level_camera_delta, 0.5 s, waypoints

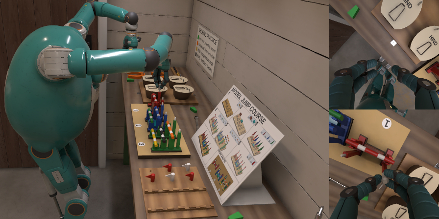R 27 544 1449, -2 100 2, -62 -3 78, 3, tips 0 -12 145, 12 7 146, -12 9 147. L -149 496 1647, 1 100 0, 80 -1 -60, 28, tips 0 23 145, 12 -22 146, -12 -22 147. Base. Camera 685, 4 42 90, 100 -9 0

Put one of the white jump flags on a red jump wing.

R499513500500500500497t500504499i500497499m500494498 L500500500500500500501t500501500i500500500m500500500 B500500500
